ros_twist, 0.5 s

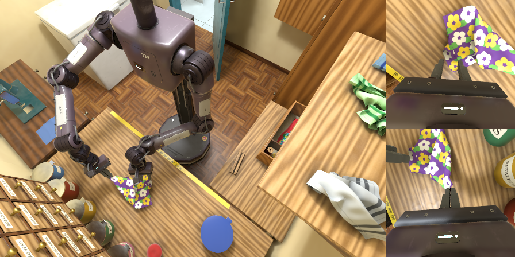R 596 -2 936, 13 39 -91, 94 -33 -1, 2. L 504 157 905, 26 17 -95, 55 -83 0, 34. Base. Camera 481 486 1879, -33 -25 -91, -54 84 -4

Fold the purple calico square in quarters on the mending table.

right_twist: {linear: {x: 0.001, y: -0.005, z: 0.004}, angular: {x: 0.00, y: 0.00, z: 0.03}}
right_gripper: {position: 0.005}
left_twist: {linear: {x: 0.000, y: -0.007, z: -0.003}, angular: {x: 0.00, y: 0.00, z: 0.03}}
left_gripper: {position: 0.034}
cmd_vel: {linear: {x: 0.000, y: 0.000}, angular: {z: 0.000}}
